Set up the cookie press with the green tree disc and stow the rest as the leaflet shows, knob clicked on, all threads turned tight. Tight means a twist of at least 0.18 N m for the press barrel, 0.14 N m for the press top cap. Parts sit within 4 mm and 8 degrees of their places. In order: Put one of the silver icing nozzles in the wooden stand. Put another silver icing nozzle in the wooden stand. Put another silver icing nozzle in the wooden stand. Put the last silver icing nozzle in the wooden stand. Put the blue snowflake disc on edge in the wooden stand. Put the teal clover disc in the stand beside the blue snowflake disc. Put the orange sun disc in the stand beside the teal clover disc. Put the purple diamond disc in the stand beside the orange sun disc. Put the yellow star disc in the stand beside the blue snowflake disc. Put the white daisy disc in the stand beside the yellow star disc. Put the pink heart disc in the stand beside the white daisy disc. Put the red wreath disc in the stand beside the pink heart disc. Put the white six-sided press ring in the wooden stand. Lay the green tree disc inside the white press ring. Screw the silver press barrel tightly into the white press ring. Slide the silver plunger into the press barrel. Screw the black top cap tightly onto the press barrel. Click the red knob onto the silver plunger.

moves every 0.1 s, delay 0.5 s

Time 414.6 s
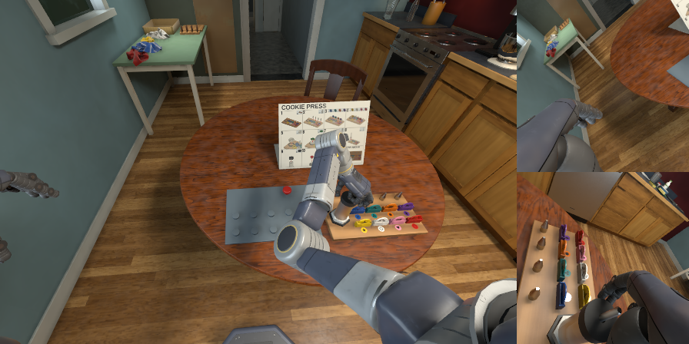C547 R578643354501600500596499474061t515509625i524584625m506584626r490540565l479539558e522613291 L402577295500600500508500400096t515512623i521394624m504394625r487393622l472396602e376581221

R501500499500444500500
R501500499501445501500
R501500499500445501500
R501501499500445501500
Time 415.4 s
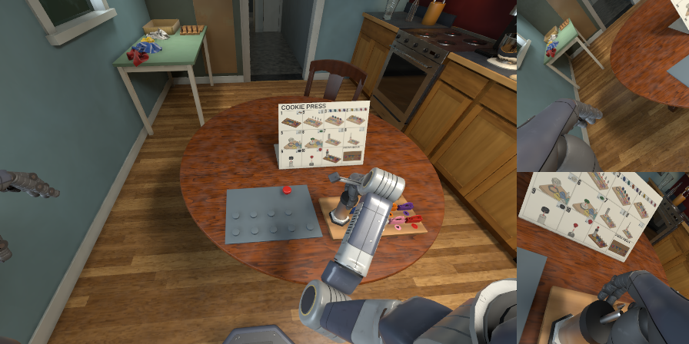C547 R577643354501600501512499599060t515509625i524584625m506584626r490540566l479539560e537629273 L402577295500600500508500400096t515512623i521394624m504394625r487393622l472396602e376581222

R501498499500466501500
R501498499500479501500
R501499498500483501500
R501499499500484500500e520496502
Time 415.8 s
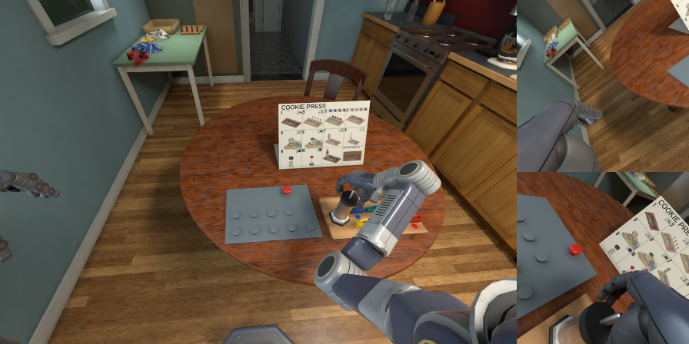C547 R577643354500600501432499573060t515509625i524584625m506584626r490540566l479539560e549622288 L402577295500600500508500400096t515512623i521394624m504394625r487393622l472396602e375580221

R500499500500484500500e532500494
R500500499500484500500e535499492
R501501498500488500500e526497495
R501500498500494501500
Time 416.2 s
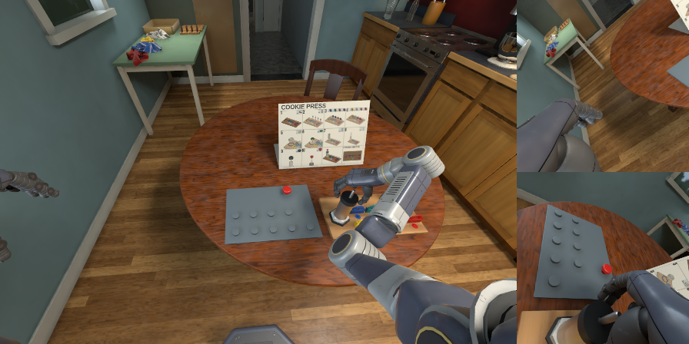C547 R577643354498600501408498540060t515509625i524584625m506584626r490540566l479539560e556617295 L402577295500600500508500400096t515512623i521394624m504394625r487393622l472396602e375580221

hold
hold
hold
Rt500508500i500492500m500491500
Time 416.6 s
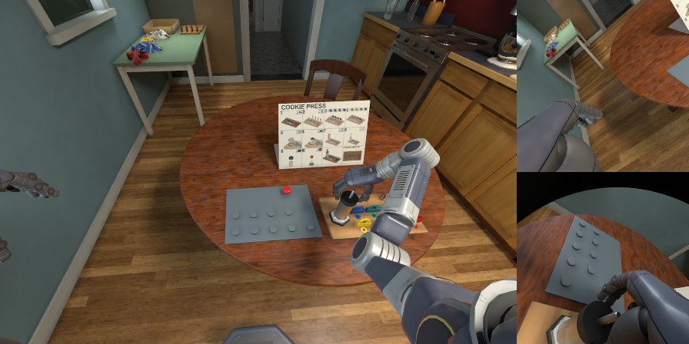C547 R577643354499600501402499519060t515509625i524584625m506584626r490540566l479539560e569616292 L402577295500600500508500400096t515512623i521394624m504394625r487393622l472396602e375580221

Rt500511500i500488500m500488500
Rt500506500i500488500m500488500
Rt500508499i499500500m500498499r500500499l500500499
Rt501522496i499495499m500494497r500500497l500500497
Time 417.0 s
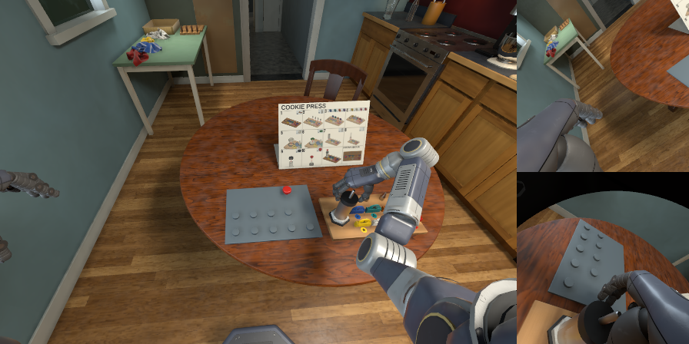C547 R577643354498600500402498517060t515509625i524584625m506584626r490540566l479539560e569616292 L402577295500600500508500400096t515512623i521394624m504394625r487393622l472396602e375580221

Rt503535492i499489498m499488495l501500497
R500500500500513500500i499485497m499484495r500500497
R500500500500536499500t503535491i498481496m499480494r500500497l501501498
R500500499500552499500m500480494r500500497l501500498
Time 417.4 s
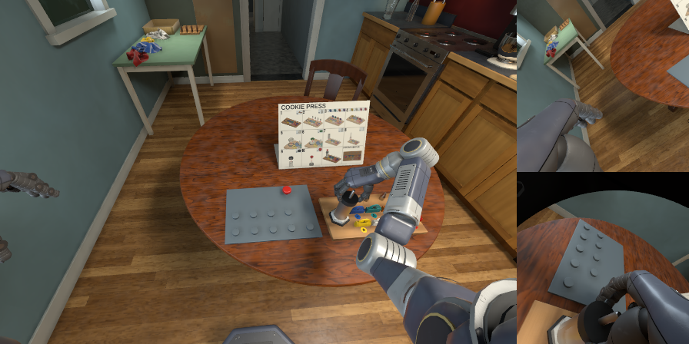C547 R577643354498600501402498517050t515511625i524576626m506577626r490540566l478539559e569616292 L402577295500600500508500400096t515512623i521394624m504394625r487393622l472396602e375580221

R500501498500557500500r500500497l500500498
R500501499500558500500t503536490r500500497l500500498
R501501499500558500500
R501501499501557500500m499482495r500501498l500501498
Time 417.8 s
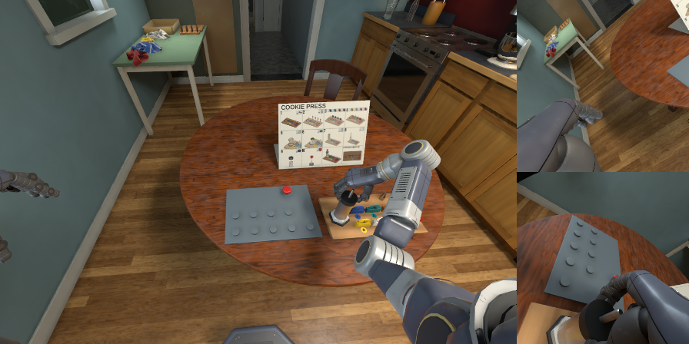C547 R577643354498600501409498541048t515515624i524577625m506578625r490540562l479540556e566620288 L401577295500600500508500400096t515512623i521394624m504394625r487393622l472396602e375580221

R500501499500556499500
R500500499500555499500
R500500499500555500500r499501499l500501499
R500500499500551500500
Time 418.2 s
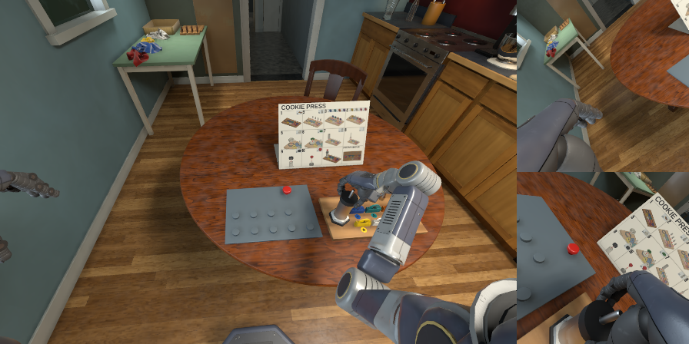C547 R578643354499600501473499596048t515514624i524577625m506577625r491540559l479540553e554630273 L402577295500600500508500400096t515512623i521394624m504394625r487393622l472396602e375580222

R500500500500540499500
R500500500499528499500r500501499
R500500499499519500500
R500500499499513500500
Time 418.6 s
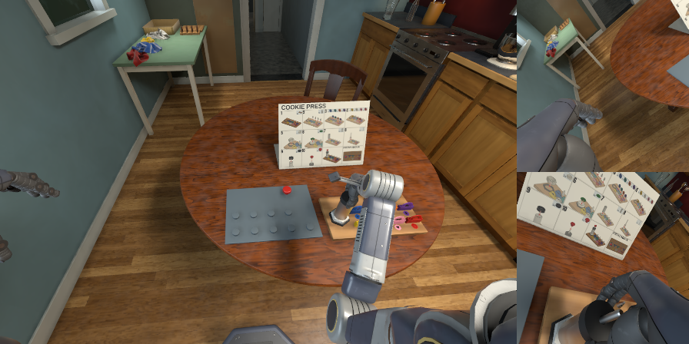C547 R578643354500600502553498584048t515515624i524577625m505578625r490541557l479541552e548632266 L402577295500600500508500400096t515512623i521394624m504394625r487393622l472396602e375580222

hold
hold
R501500499500504501500
R501500499500509501500
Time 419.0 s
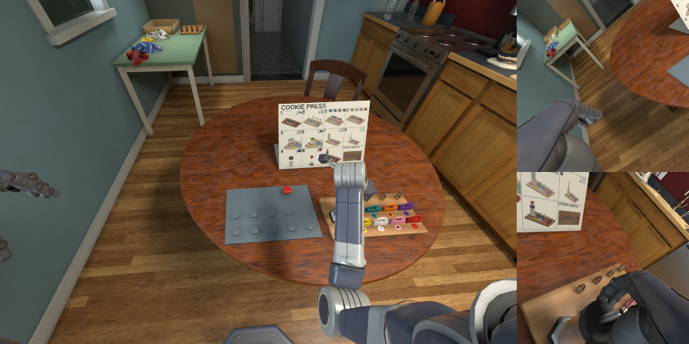C547 R578643354502600502586497551048t515515624i524577625m505578625r490542556l478542551e545631271 L402577295500600500508500400096t515512623i521394624m504394625r487393622l472396602e376580221

R500500499500511500500
R500500499500510500500
R501500499500499500500
hold
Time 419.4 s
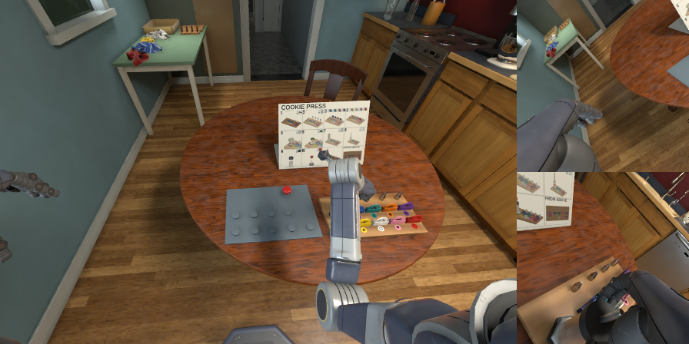C547 R578643354502600501589498545048t514515624i524577625m506578625r490542556l478542551e544630273 L402577295500600500508500400096t515512623i521394624m504394625r487393622l472396602e376580221

hold
hold
hold
R501500499500504500500
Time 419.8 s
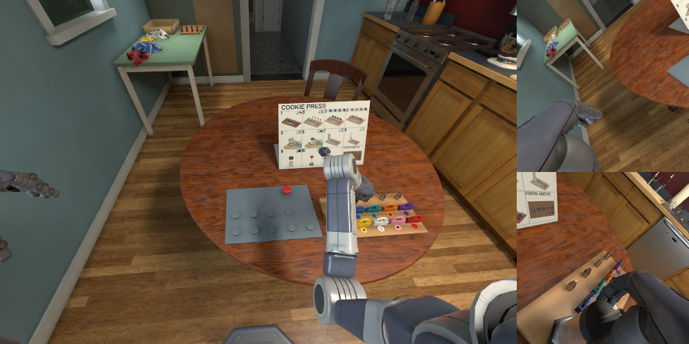C547 R578643354502600501593497536048t514515624i524577625m506578625r490542556l478542551e543629274 L402577295500600500508500400096t515512623i521394624m504394625r487393622l472396602e376580221

R501500499500508500500
R500500499500510501500
R501500499500510501500
R501500499500507500500
R501500499500505500500t507536490r500501499
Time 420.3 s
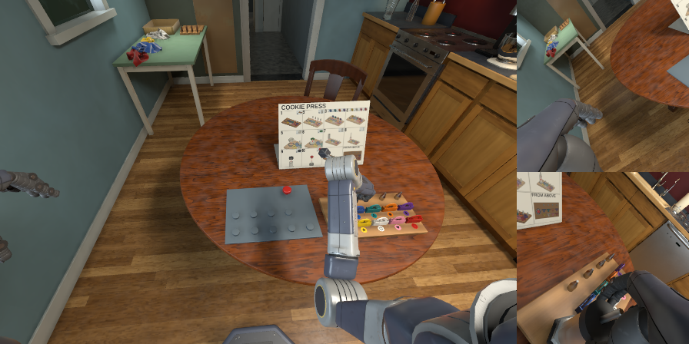C547 R578643354502600501593497537048t515515624i524577625m506578625r490542556l478542551e543629274 L402577295500600500508500400096t515512623i521394624m504394625r487393622l472396602e376580221

R501500499500499500500
hold
hold
hold
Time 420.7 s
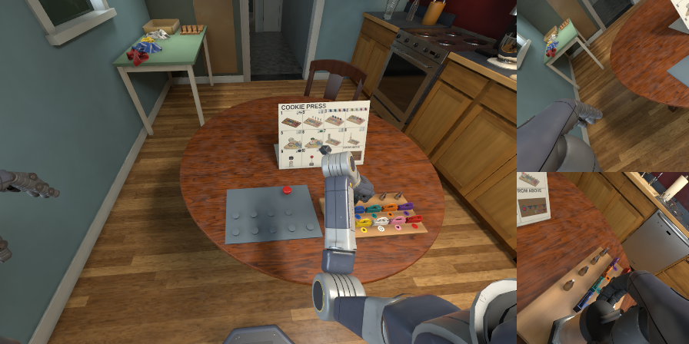C547 R578643354502600501597498525047t512515624i524577625m506578625r490542556l478542551e542628277 L402577295500600500508500400096t515512623i521394624m504394625r487393622l472396602e376580221

hold
R501500499500505501500t507536490m500481494
R501499499500508500500
R501499499500509500500
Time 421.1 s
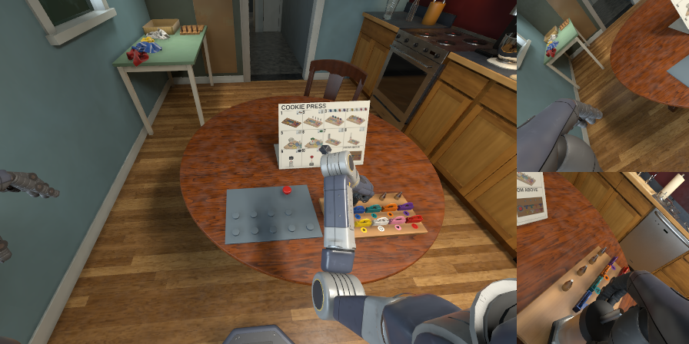C547 R578643354503600501597497525047t514515624i524577625m506578626r490543556l478542551e543628277 L402577295500600500508500400096t515512623i521394624m504394625r487393622l472396602e376580221

R501499499500509500500
R501499499500506500500
hold
hold
hold
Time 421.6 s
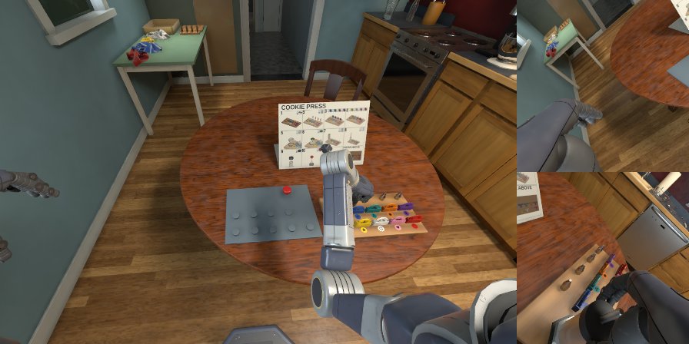C547 R578643354503600501598497519047t514515624i524577625m507578625r490543556l478542551e542627279 L402577295500600500508500400096t515512623i521394624m504394625r487393622l472396602e376580221

hold
Rt508536490
hold
hold
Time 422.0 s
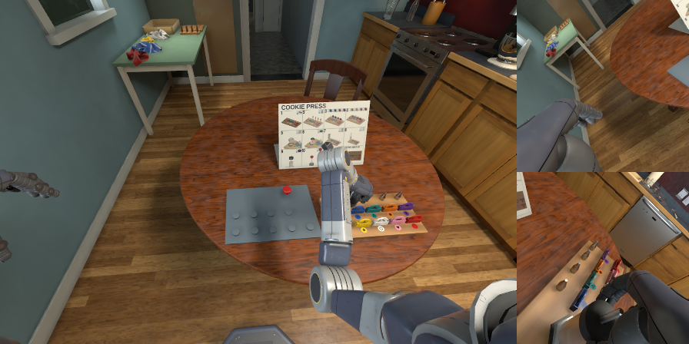C547 R578643354503600500599497512047t514515624i524577625m507578625r490543556l478542551e542626280 L402577295500600500508500400096t515512623i521394624m504394625r487393622l472396602e376580221

R501499499501505501500
R501499499501508500500
R501499499500509500500
R501499499500509500500
R501499499500507500500t510536490
hold
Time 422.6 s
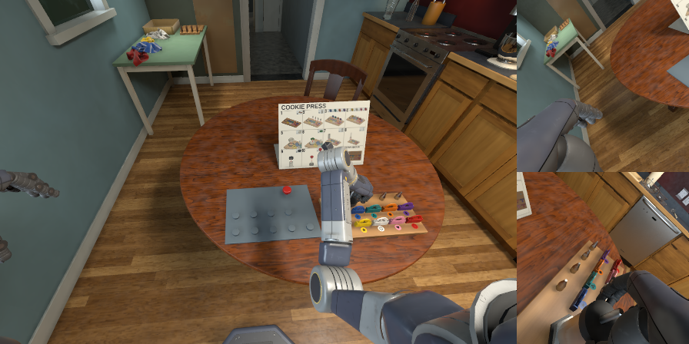C547 R578643354502600501599498510048t514515624i524577625m507578625r490543556l478542551e541626280 L402577295500600500508500400096t515512623i521394624m504394625r487393622l472396602e376580221

Rt513536490
hold
Rt511528494i497487498m499485496
Rt503510499i499496499m500495499
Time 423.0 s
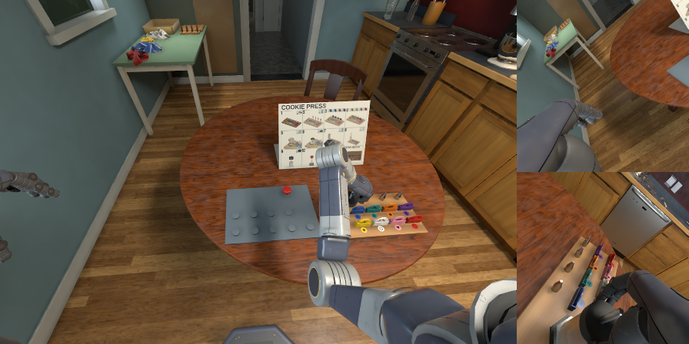C547 R578643354503600500600497499047t511515624i525576625m507579625r490543556l478542551e541625282 L402577295500600500508500400096t515512623i521394624m504394625r487393622l472396602e376580221

Rt500499500i500501500m500501500
Rt500498500i500502500m500502500
Rt501497500i500503500m500503500
Rt501497500i500504500m500504500
R501500499t502493500i499508500m499506500r500500503l500499502
Rt503496500i499505500m499503500r500499503l500498505
Rt503499500r500498507l500499504
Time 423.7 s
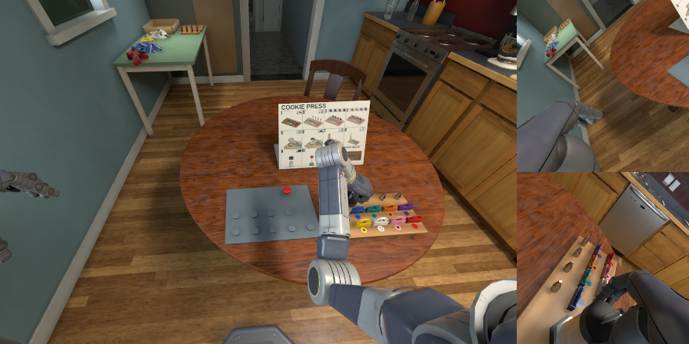C547 R578643354503600501600497499051t511513624i525577625m507580626r490543556l478542551e541625283 L402577295500600500508500400096t515512623i521394624m504394625r487393622l472396602e376580221

Rr500499503
Rr500500502l500500502
Rr500500502
Rr500500503
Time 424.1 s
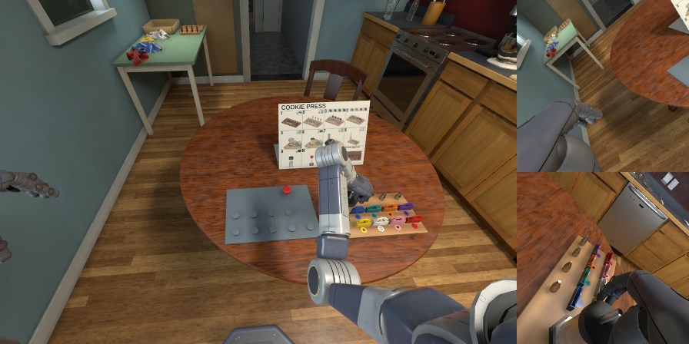C547 R578643354503600500600497498063t512507624i525584625m507586626r490542557l478541552e541625283 L402577295500600500508500400096t515512623i521394624m504394625r487393622l472396602e376581221

Rl501500502
Rt500501500r500500502
R501498499
R501488499r500499501l500499501
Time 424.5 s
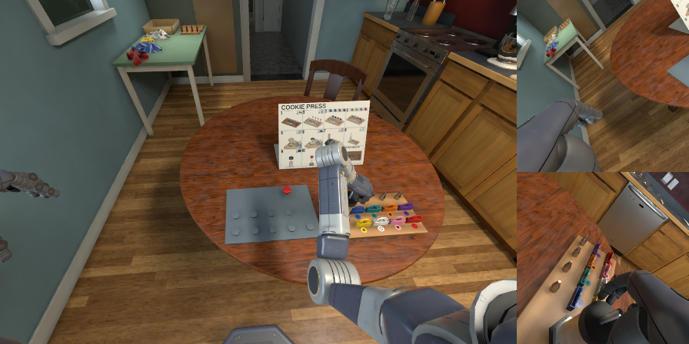C547 R578643354503600500600497498063t515508624i524585625m506586626r490541562l478540557e541625283 L402577295500600500508500400096t515512623i521394624m504394625r487393622l472396602e376580221

R500478500500498500500r500499501
R494475504500492500500
R487479508500485501500
R480490513500477501500
R474501517500470500500
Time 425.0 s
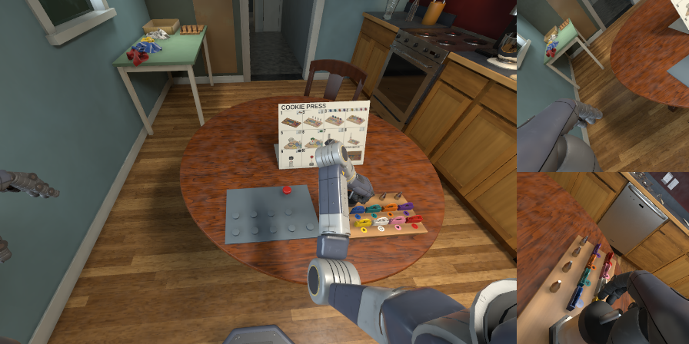C547 R578642354503600500600497498062t515508624i524585625m506586626r490541565l479540559e541624284 L402577295500600500508500400096t515512623i521394624m504394625r487393622l472396602e376580221

R471507519500467500500
R471508519501467500500
R471509519501467500500
R471510519500467501500
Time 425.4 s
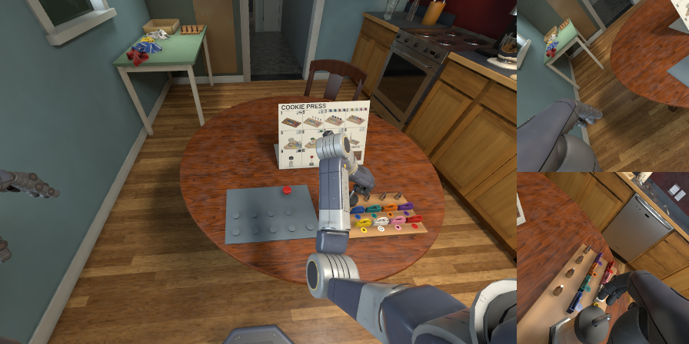C547 R574633357502600501599498514062t515508624i524585625m506586626r490540566l478539559e540623285 L402577295500600500508500400096t515512623i521394624m504394625r487393622l472396602e376580221

R472511519500468501500
R472513519501468501500
R472515519501467501500
R472516519501467500500
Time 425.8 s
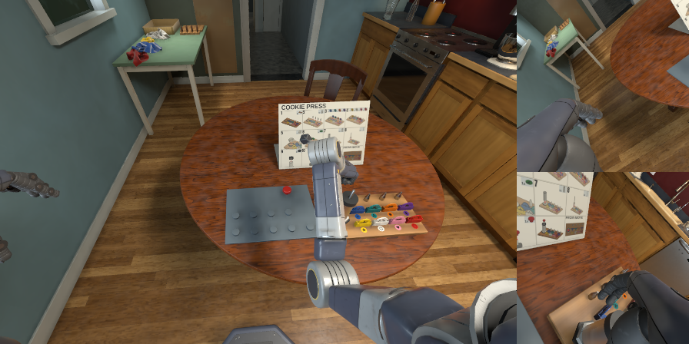C547 R561636366502600501580497560062t515508624i524585625m506586626r490540566l478539559e540626281 L402577295500600500508500400096t515512623i521394624m504394625r487393622l472396602e376580221

R472519519501468500500
R473523519500469501500
R476528517500472501500
R481531514501477501500
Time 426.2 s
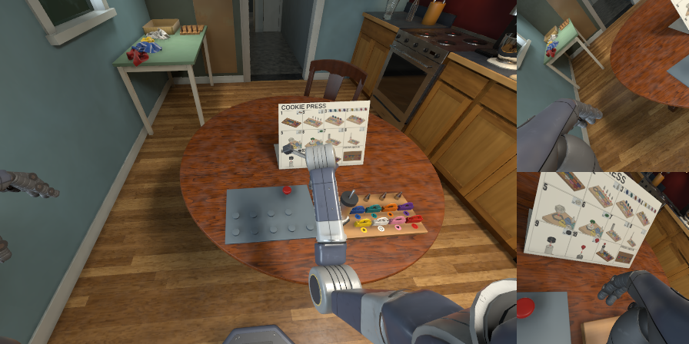C547 R548641375501600502542498591062t515508624i524585625m506586626r490540566l478539559e542626280 L402577295500600500508500400096t515512623i521394624m504394625r487393622l472396602e376580221

R489529508501485501500
R496521503501493501500
R500511500
hold
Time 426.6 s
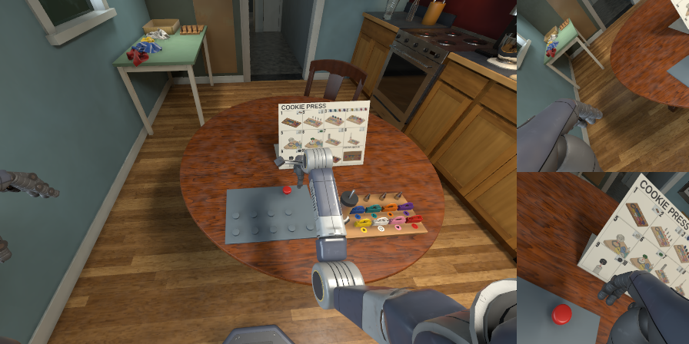C547 R535650383500600502495498600062t515508624i524585625m506586626r490540566l478539559e544624284 L402577295500600500508500400096t515512623i521394624m504394625r487393622l472396602e376580221

R501500499
hold
R501502499t500504500i500495500m500496500
R500511498499500500500t500505500i499497500m500497499
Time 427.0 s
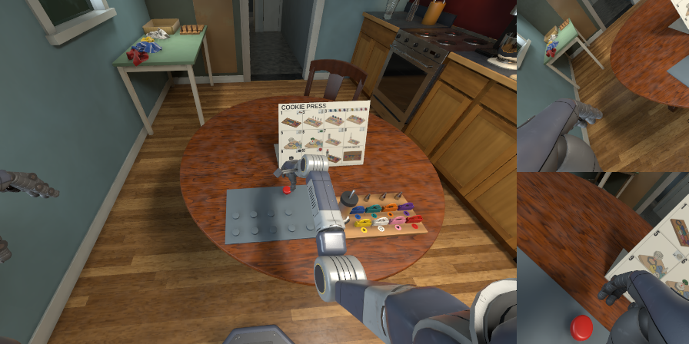C547 R531661387499600502476498597062t515508624i524585625m506586626r490540566l478539559e545624284 L402577295500600500508500400096t515512623i521394624m504394625r487393622l472396602e376580221

R500520498499499499500t501516499i499492500m500492499r500501498l501501498
R500520498t500503500i500498500m500498500r499500500l501500500
R501515499t501513498i500492499m500492499r500500498l500500499
R501510499t500494500i500502500m500501500r500500501l500500501
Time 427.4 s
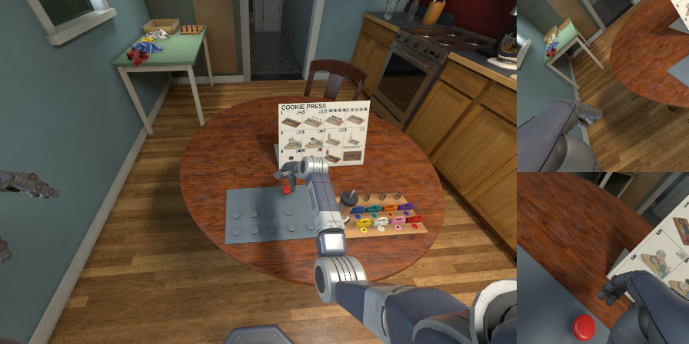C547 R531662387499600503476497597062t515508624i524585625m506586626r490540566l478539559e545624284 L402577295500600500508500400096t515512623i521394624m504394625r487393622l472396602e376580221

R501506499l500500501
Rm500504501
hold
hold
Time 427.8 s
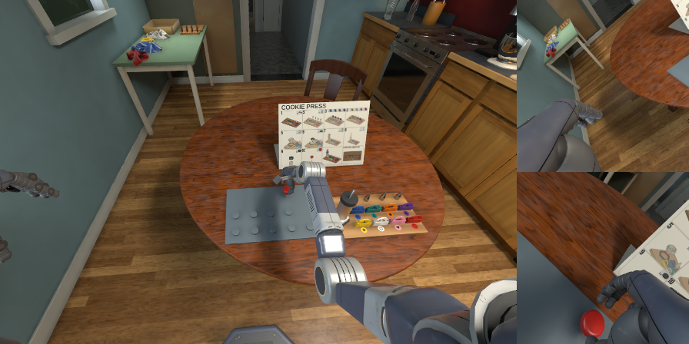C547 R530669386500600501475499597045t515518624i524578625m506579625r490540565l479539559e545625284 L402577295500600500508500400096t515512623i521394624m504394625r487393622l472396602e376580221

Rt500505500i500496500m500496500
Rt500513500i500488500m500488500
Ri500488500m500488500
Rt500510500i500488500m500488500
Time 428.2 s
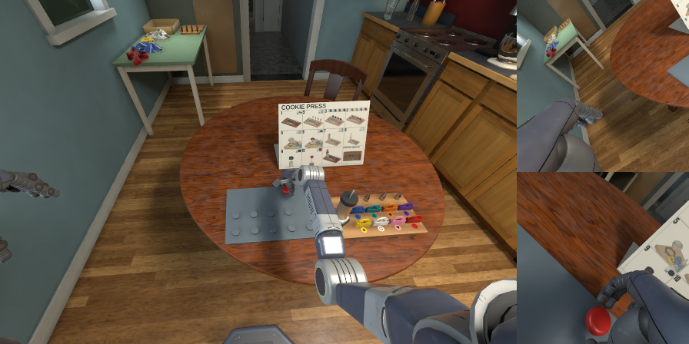C547 R530672386500600501475499597052t515514624i523580625m506580625r490540566l479539560e545625283 L402577295500600500508500400096t515512623i521394624m504394625r487393622l472396602e376580221

Rt500498500i500499500m500499500
Rt501510498i499496499m500496498r500500499l500500499
Rt502523493i499491497m499491496r500500497l501500497
Rt503531489i498486495m499486494
R501498499t503529490r500500497l501501497
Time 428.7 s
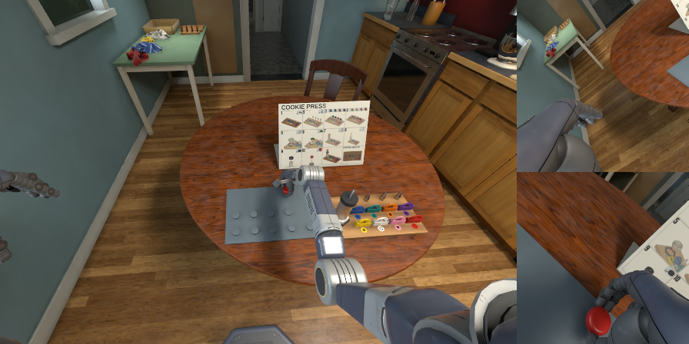C547 R530672386500600502475499597032t515523624i524570626m506570626r490540566l479539560e545625283 L402577295500600500508500400096t515512623i521394624m504394625r487393622l472396602e376580221

R501489499t503530490i498483495m500484494r500500497
R502477499r500500497l500500498
R505463497r500500497l500500498
R511452493500499500500
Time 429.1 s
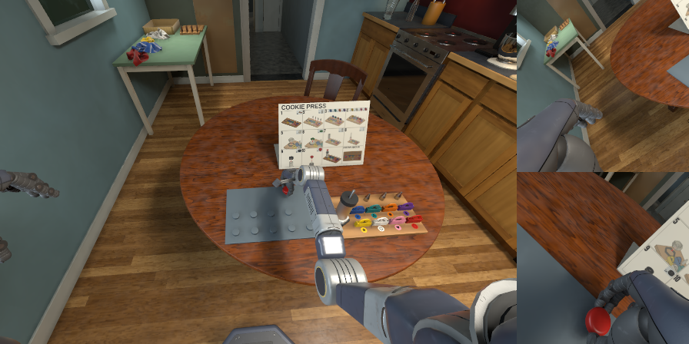C547 R530672386500600501475499597029t515525624i524569625m506569625r490540564l479539558e545625283 L402577295500600500508500400096t515512623i521394624m504394625r487393622l472396602e376580221

R519448487500498500500r500501497l500501498
R527449482499497501500
R534454478499496501500
R539458475499496500500r499501498l500501498
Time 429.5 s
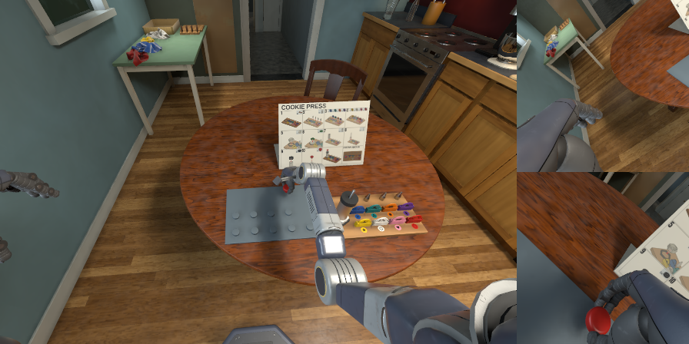C547 R531665386500600502475498597028t515525624i524568625m507568625r490540561l479540555e545624284 L402577295500600500508500400096t515512623i521394624m504394625r487393622l472396602e376580221

R542464472499496500500
R545468470499495500500
R547472468499495500500r500502499
R547475468500495500500
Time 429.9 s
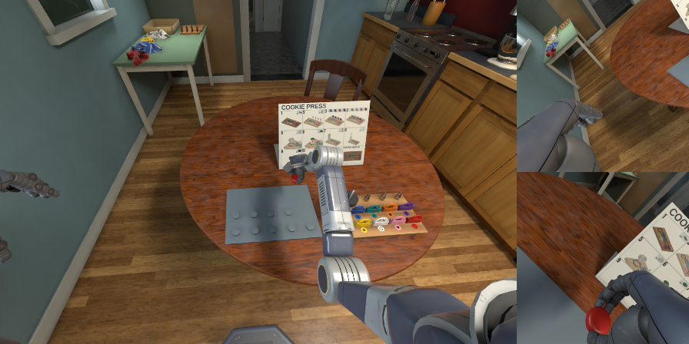C547 R540643380499600502472498596028t515525624i524568625m507568625r490541558l479541552e548624285 L402577295500600500508500400096t515512623i521394624m504394625r487393622l472396602e376580221

R545480470499495500500
R540485474499496500500
R528493482499497500500
R516500489
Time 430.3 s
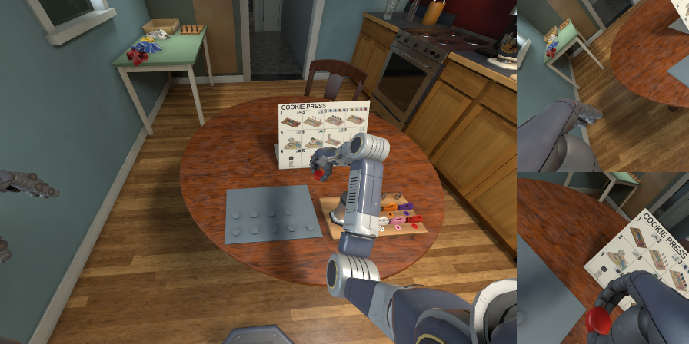C547 R558628368500600502466499594028t515525624i524568625m507568625r490542556l478542551e554624285 L402577295500600500508500400096t515512623i521394624m504394625r487393622l472396602e376580221

R507502495
hold
hold
hold
